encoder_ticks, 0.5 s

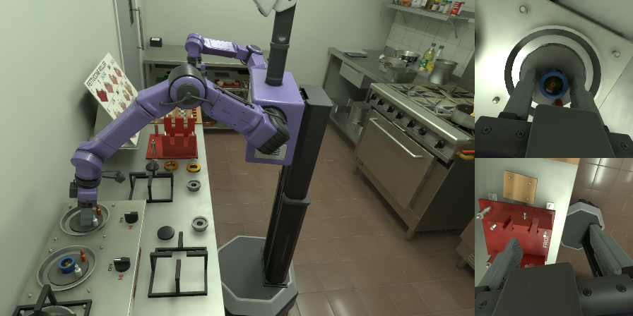R joints 155 84 42 124 60 125 -125, 386 -350 247, 0 0 -100, -87 -50 0, 94. L joints 128 12 -7 80 3 -40 25, 610 385 89, 20 8 -98, 39 -92 0, 50. Torso joints 794. Base. Camera 189 1032 771, -3 -83 -55, -100 -2 9
3807,3002,2530,3456,2734,3472,622,94,3504,2190,1972,2960,2085,1589,2328,50,794,0,0,2048

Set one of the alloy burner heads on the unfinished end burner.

3808,3003,2530,3457,2733,3473,622,94,3636,2187,1968,3050,2082,1533,2308,50,794,0,0,2048
